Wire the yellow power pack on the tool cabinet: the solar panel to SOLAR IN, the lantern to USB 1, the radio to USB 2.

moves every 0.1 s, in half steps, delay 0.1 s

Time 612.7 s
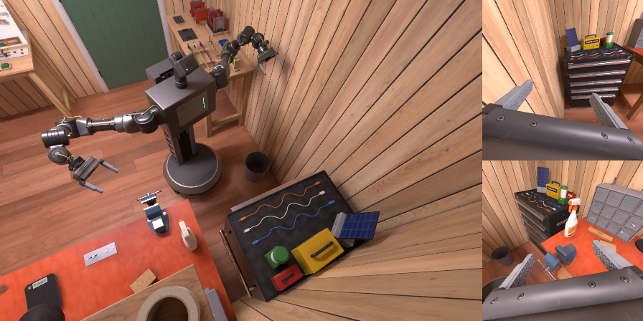C561 R376762352584544469479473406110e304769425 L576759551549529418415534461110e505788625

hold
R500496500 L500496500
R500484500e500484500 L500484500e500484500
R500468500e500468500 L500468500e500468500
R500456500e500456500 L500456500e500456500
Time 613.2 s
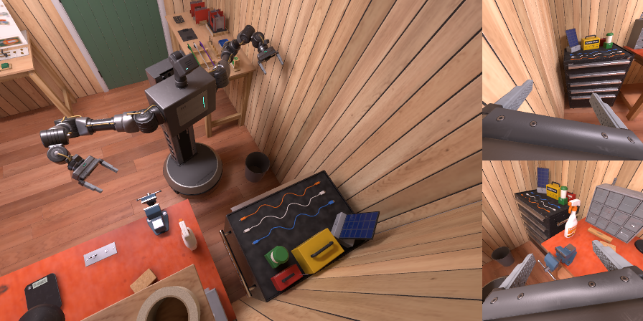C561 R376760352584544469479473406110e304768425 L576757551549529418415534461110e505787625

R500446500e500450498 L500446500e504448501
R500446500e500450498 L500446500e504448501
R500454500e500456500 L500454500e500454500
R500456500e500456500 L500456500e500456500
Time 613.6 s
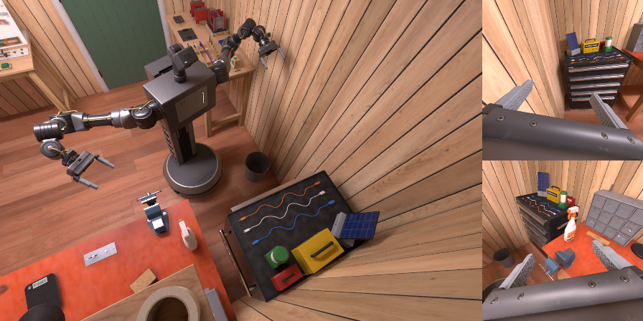C561 R376749352584544469479473406110e304758425 L576746551549529418415534461110e506777625

R500456500e500454500 L500456500e500456500
R500456500e500456500 L500458500e500458500
R500458500e500458500 L500458500e500458500
R500460500e500460500 L500460500e498458500
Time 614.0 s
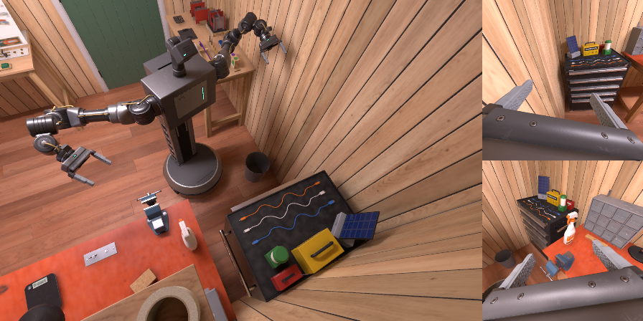C561 R376740352584544469479473406110e304749425 L576737551549529418415534461110e506767625

R500466500e499462504 L500466500e496462499
R500480500e499474504 L500480500e496478499
hold
hold
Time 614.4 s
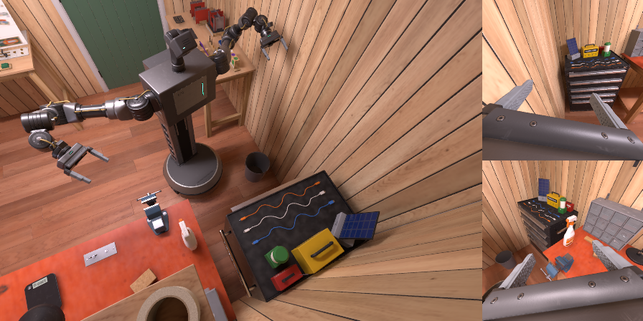C561 R376734352584544469479473406110e304741426 L576731551549529418415535461110e505760625

hold
hold
hold
B500500497
B501500489
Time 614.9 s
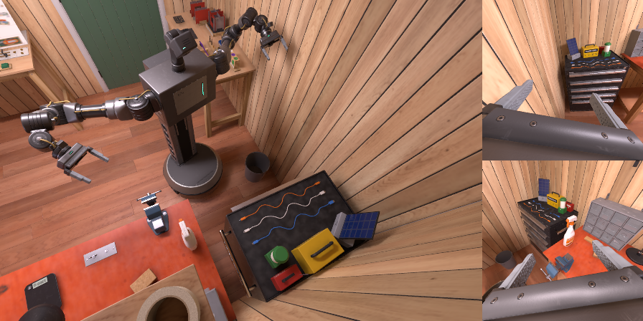C561 R376734352584544469479473406110e304741426 L576731551549529418415534461110e505760625

B503500477
R498500500 L501500496 B505500464
B505500453
B506500443
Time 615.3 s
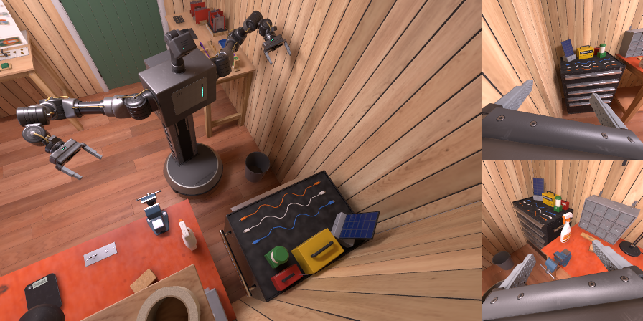C561 R365734356581544462472473408110e300741433 L580731538543529414412534468110e513760619

R498500502 B508500435
L500498500 B509499430
B508499426
L501500496 B509499424
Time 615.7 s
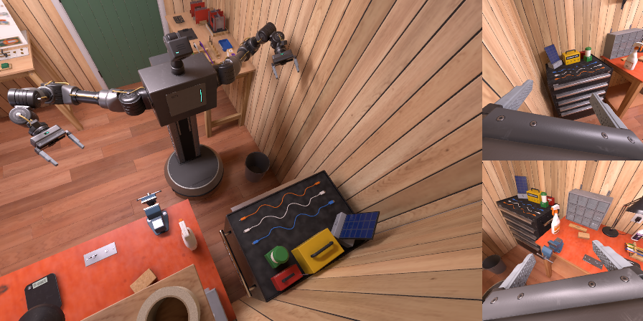C561 R340734370572544446454473416110e292741457 L587731505524529407407534486110e537760599

B509499424
B509499426
B508499430
B507499436
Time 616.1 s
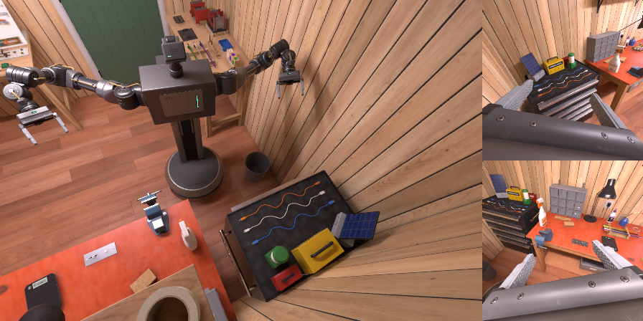C561 R315734392558544431436473428110e288741487 L586731465503529404406534508110e559760569

B507500445
L502500502 B506500454
L502500502 B504500463
R500500498 B503500475
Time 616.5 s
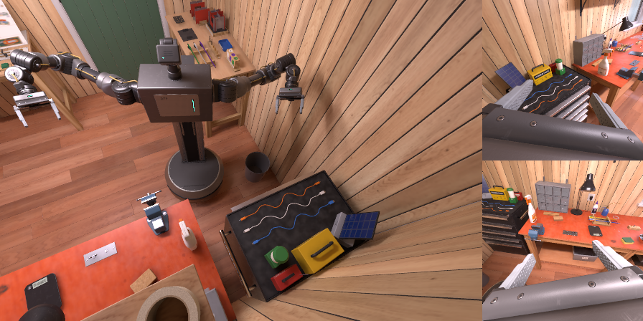C561 R301734410546544423425473440110e290741510 L580731439487529405409534523110e571760544

B502500487
R502498498 L501500504
hold
hold
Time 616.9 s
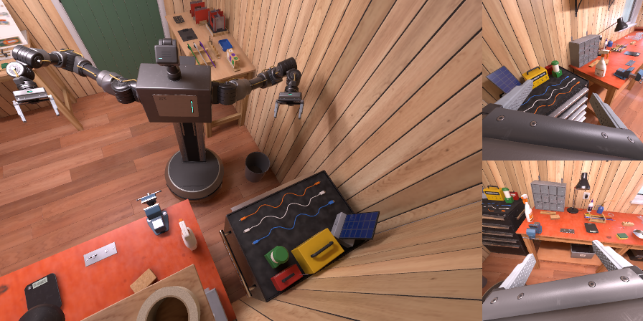C561 R298734413543544421423473442110e291741516 L579731434484529406410535526110e573760536

R500500500
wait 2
L490516478504502501460
L481534453507506504460
L473550431509508504460
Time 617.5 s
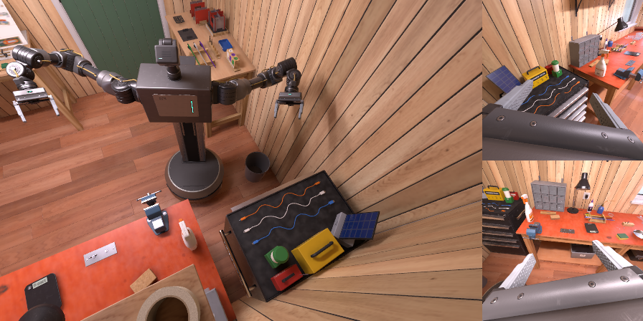C561 R298734413544544421423473442110e291741516 L578732433484530406410534527110e574760536

L469560420511508504460
L466566414511510504460
L464568415511510504460e538496440
L464568415511510504466
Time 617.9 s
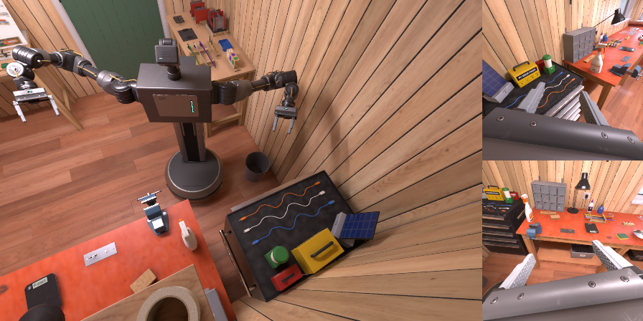C561 R298734413544544421423473442110e291741516 L572744417477536410411529535060e580759527

L465566418512510502500
L466568416512510502500
L466568416511510504500
L466570416509510504500
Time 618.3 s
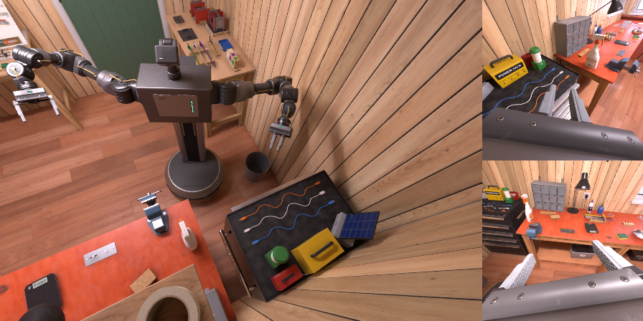C561 R298734413543544421423473442110e291741516 L565758399469543415413523544026e588756514

L468568416509510504500
L468566416509510504500
L466568414509510504500
L466568416507510504500
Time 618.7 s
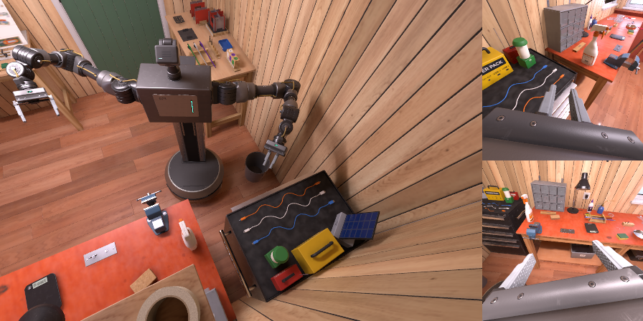C561 R298734413543544421423473442110e291741516 L558772382461548421416517552026e595749497

L468568416507510504500
L468566416507510504500
L468566416505510503500
L468566416505510505500e489480382
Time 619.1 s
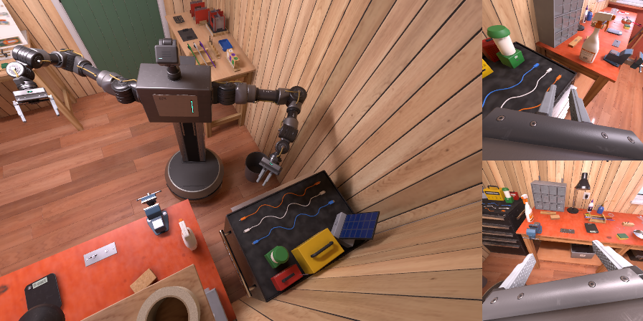C561 R298734413543544421423473442110e291741516 L551786364454551428420511559026e598741475

Re501496504 L468568416505510505500e480486378
L464568417505512505500
L463568419507514504500
L460568423507514504500
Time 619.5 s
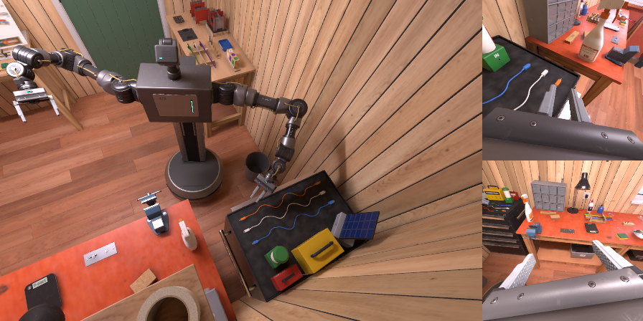C561 R298734413543544421423473442110e291741517 L543800346446552434425506566026e594739450

L461564431505514503500
L465552448505512503500
L474534466504510503500
L487518485
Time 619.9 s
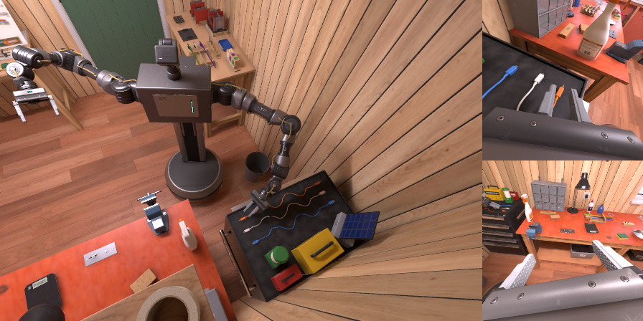C561 R298734413543544421423473442110e291741517 L536813332438554443432501573026e585744429

hold
hold
hold
hold
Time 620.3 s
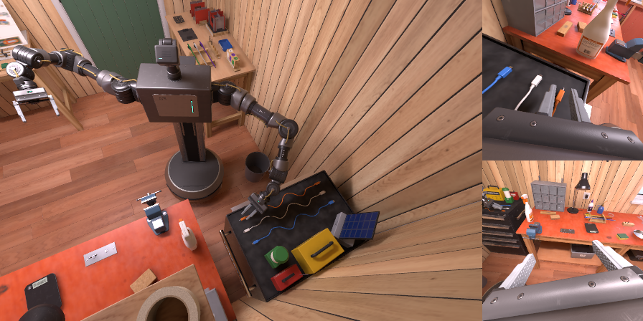C561 R298734413544544421423473442110e291741516 L534816331437554444434500575026e583745426

L496512497500502498500
L495524495500504498500
L493532495500504500500
L493532495
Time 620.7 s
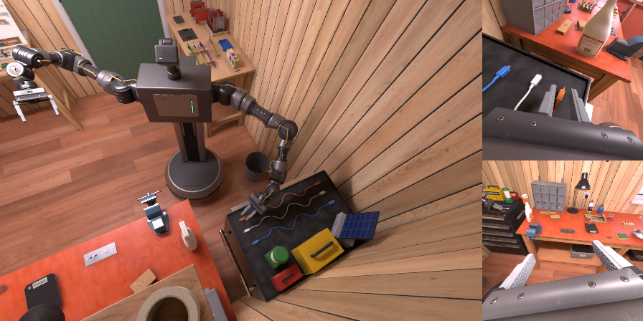C561 R298734413543544421423473442110e291741516 L533818330437555445435500576026e582746424

L496526497
L498514498
hold
L500504500500500498474
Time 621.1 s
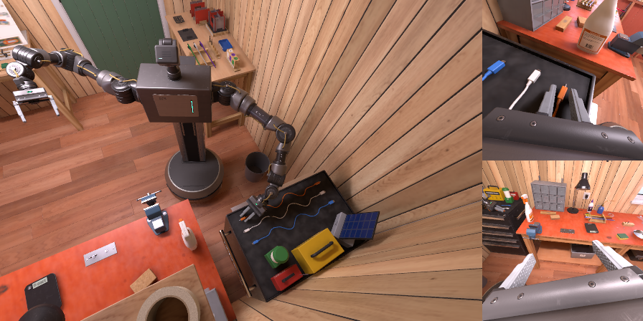C561 R298734413544544421423473442110e291741516 L532823329436554446435500576026e580750423

hold
hold
hold
hold
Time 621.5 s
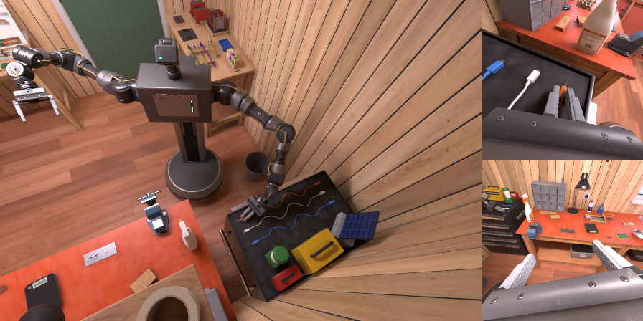C561 R298734414544544421423473442110e291741516 L532823330436554446436501576011e580750423

hold
L504492501500496500500
L511468504500492500500
L524440511500482500500
L539426518500470500500e538454556
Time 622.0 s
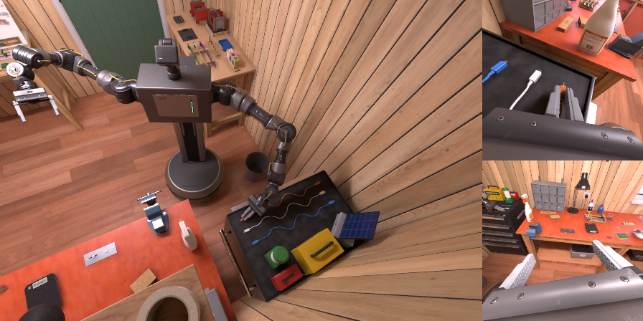C561 R298734413543544421423473442110e291741517 L533820330438554444433501575011e582748424

L555426519500464500500
L565438513500462500500
L575454503500460500500
L585470493500460498500
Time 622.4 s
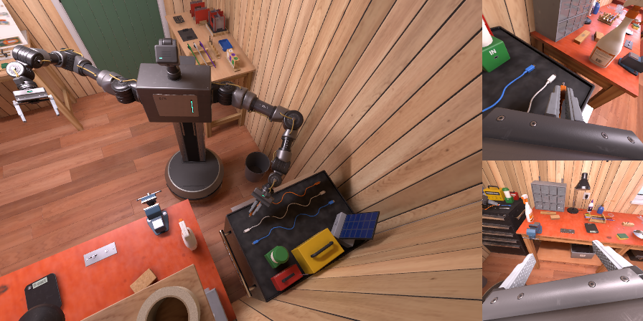C561 R298734414544544421423473442110e291741516 L544806333453554430417501556011e589740437

L595486482498460498500
L605500476498460500500
L609512473500460500500
L614516470500458498500e496504487
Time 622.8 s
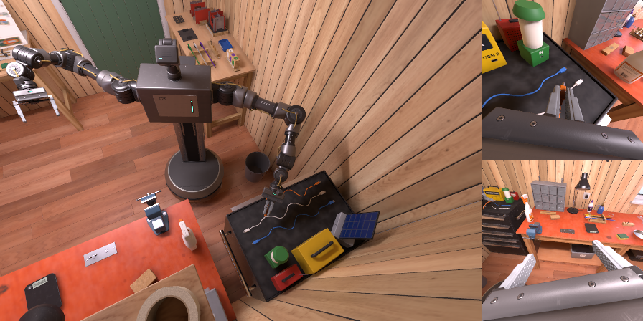C561 R298734413544544421423473442110e291741516 L563802330475554420405501531011e592740443

L614518472498460498500e493502482
L615516476498460498500
L613516484500460498500
L611512487500458498500
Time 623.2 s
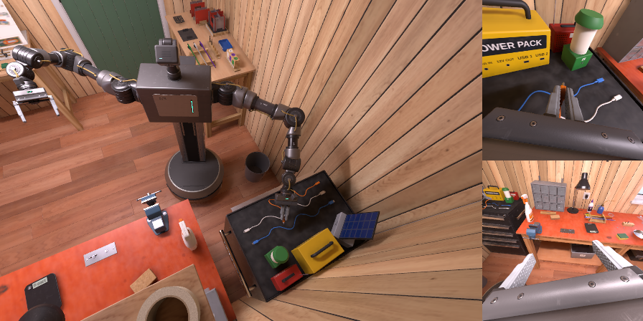C561 R298734413544544421423473442110e291741516 L587806325499554416400502502011e590741440

L610512491500458498500
L607512493500458498500
L600518491500460498500
L591526486500460498500
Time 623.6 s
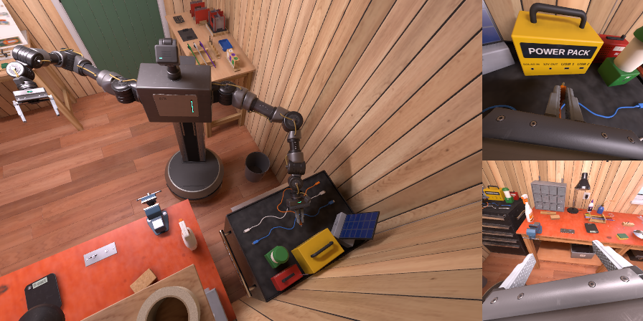C561 R298734413543544421423473442110e291741517 L610808323524554419404502473011e588743436

L569532481500464500500
L545532478500474500500
L524526484500484498500
hold
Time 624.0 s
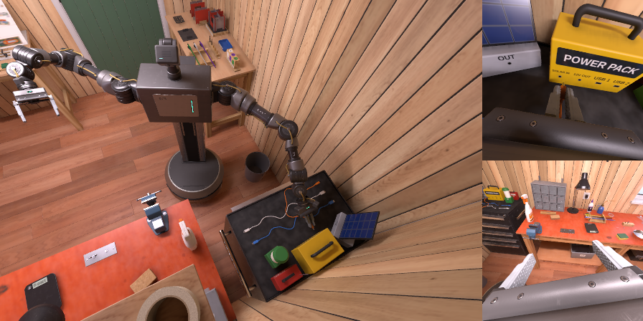C561 R298734413543544421423473442110e291741517 L625814319543554428413502451011e582749425

hold
hold
hold
hold
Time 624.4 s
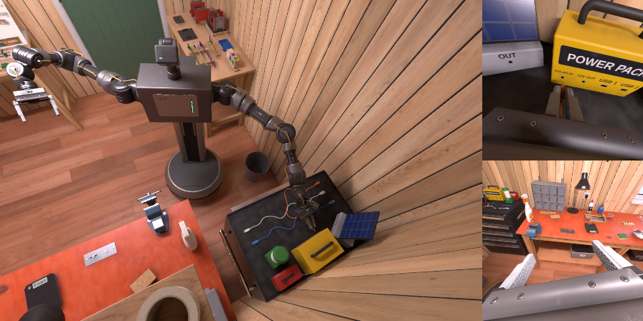C561 R298734413543544421423473442110e291741516 L626816319545554429415503448011e581750423

L499502496
hold
hold
L500498500
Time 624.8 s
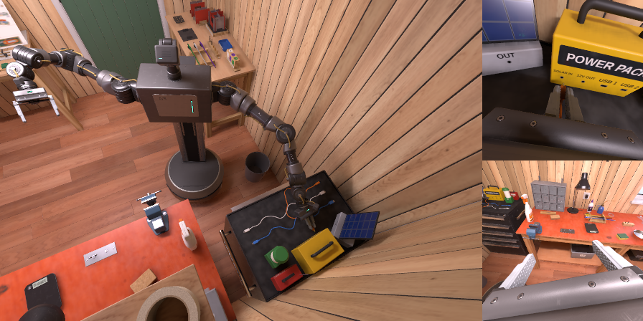C561 R298734413543544421423473442110e291741517 L626816318545554429415503448011e580751423

hold
hold
L506500501
L512502500
L511502496
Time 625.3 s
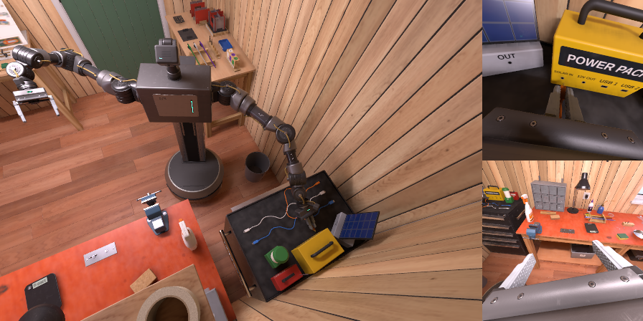C561 R298734413543544421423473442110e291741517 L627816318545554429415503448011e580751422

L508500491
L506500489
L506500489
L509500487
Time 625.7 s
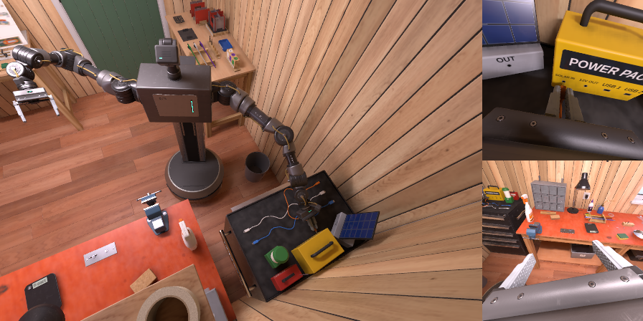C561 R298734413543544421423473442110e291741517 L629816316545554429415503448011e578752420

L511500484
L512498480
L512498480
L512498480
